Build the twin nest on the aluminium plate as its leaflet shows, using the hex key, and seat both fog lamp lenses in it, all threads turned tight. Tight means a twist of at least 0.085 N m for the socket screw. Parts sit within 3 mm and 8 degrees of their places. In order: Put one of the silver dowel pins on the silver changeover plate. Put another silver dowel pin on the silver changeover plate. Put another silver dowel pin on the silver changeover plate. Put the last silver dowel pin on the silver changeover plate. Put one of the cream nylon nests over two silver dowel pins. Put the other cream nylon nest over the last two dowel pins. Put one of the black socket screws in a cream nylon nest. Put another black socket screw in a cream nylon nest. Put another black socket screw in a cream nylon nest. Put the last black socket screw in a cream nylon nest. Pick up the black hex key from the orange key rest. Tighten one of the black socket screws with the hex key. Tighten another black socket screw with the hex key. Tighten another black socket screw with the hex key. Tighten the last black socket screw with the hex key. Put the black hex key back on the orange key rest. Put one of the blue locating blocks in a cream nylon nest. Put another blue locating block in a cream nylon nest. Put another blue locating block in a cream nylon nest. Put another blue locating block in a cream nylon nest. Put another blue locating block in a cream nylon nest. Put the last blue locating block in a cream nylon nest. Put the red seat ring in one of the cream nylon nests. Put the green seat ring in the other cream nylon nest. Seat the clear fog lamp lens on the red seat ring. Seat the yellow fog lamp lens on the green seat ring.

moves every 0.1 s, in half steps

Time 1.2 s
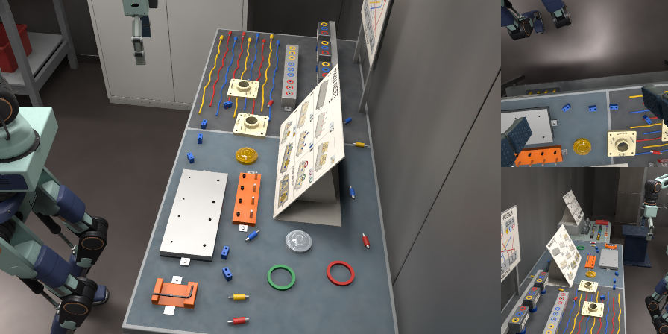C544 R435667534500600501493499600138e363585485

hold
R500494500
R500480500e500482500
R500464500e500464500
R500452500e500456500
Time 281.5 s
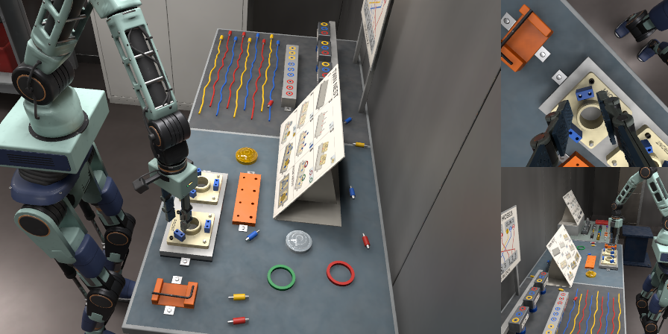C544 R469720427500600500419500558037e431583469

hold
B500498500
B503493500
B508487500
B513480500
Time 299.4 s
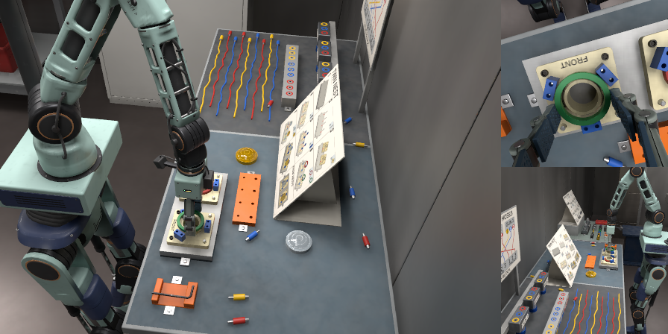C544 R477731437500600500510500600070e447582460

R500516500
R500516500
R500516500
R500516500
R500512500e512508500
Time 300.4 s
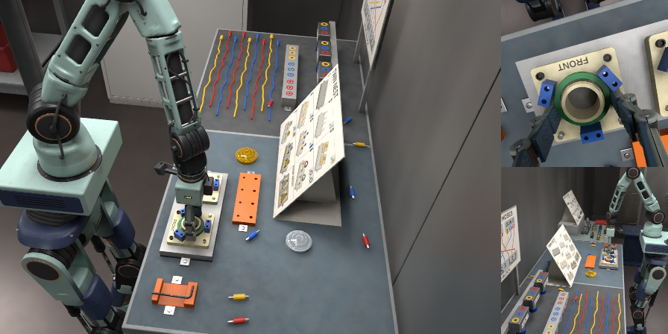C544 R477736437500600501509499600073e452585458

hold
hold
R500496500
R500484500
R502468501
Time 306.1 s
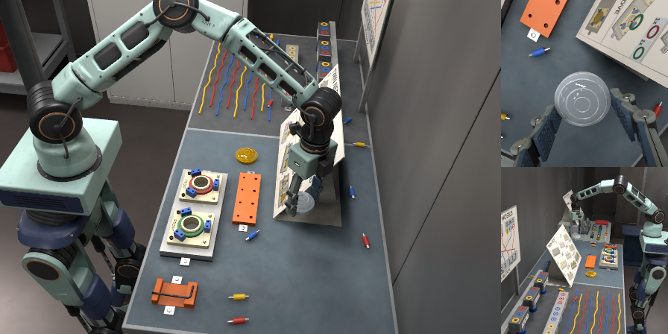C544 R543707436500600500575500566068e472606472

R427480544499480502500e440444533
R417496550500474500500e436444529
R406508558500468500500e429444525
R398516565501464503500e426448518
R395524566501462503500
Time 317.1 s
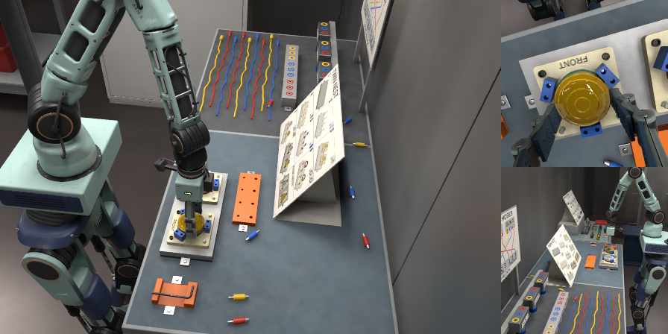C544 R477733437500600500509500600068e450583461

R500506500500500500512
hold
hold
hold
R500496500
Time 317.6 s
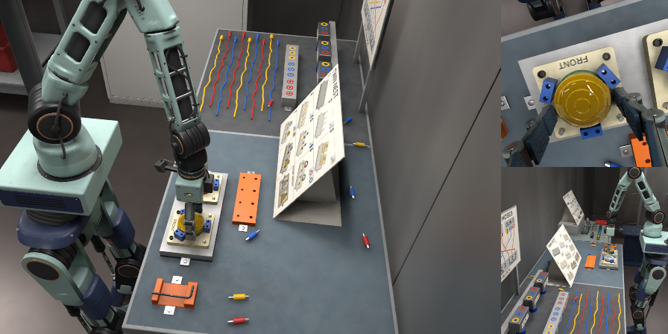C544 R477733437500600500509500600080e450584460

R500482500
R500466500
R500440500
R500416500
R502398501
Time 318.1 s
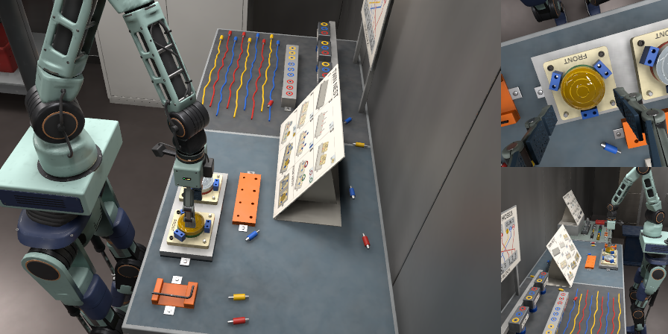C544 R477718437500600500509500600081e437577462

R500396500
R501408498
R499428497
R501450498
R500470500
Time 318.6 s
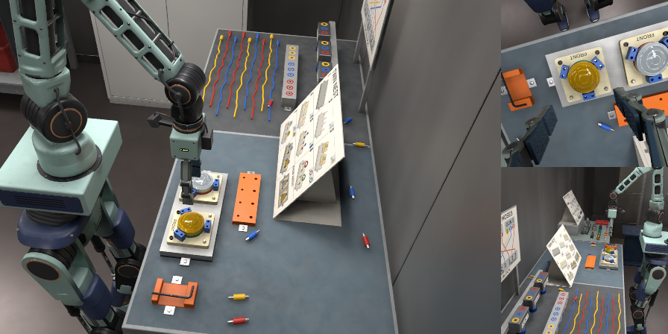C544 R477698437500600500509500600080e414570451

R500484500
hold
hold
hold
hold
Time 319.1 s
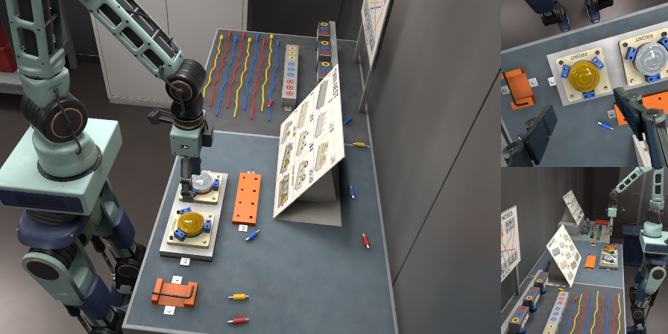C544 R477697437500600500509500600080e412569450

hold
hold
hold
hold
hold
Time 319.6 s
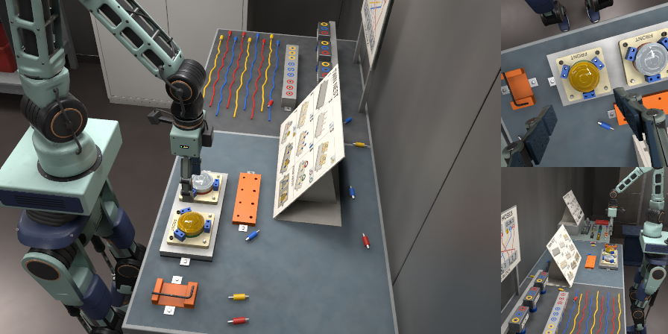C544 R477697437500600500509500600081e412569450

done
